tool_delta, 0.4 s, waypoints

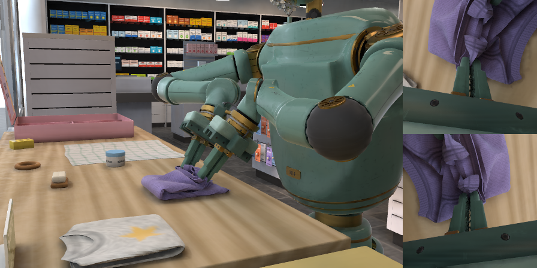R -31 221 940, -42 81 -41, -79 -55 -27, 4. L 10 220 853, -58 81 -3, 74 54 40, 4. Base. Camera 267, 0 15 99, 100 -1 0

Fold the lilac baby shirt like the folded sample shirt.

R500500500500500500510 L500500500500500500510 B500500500
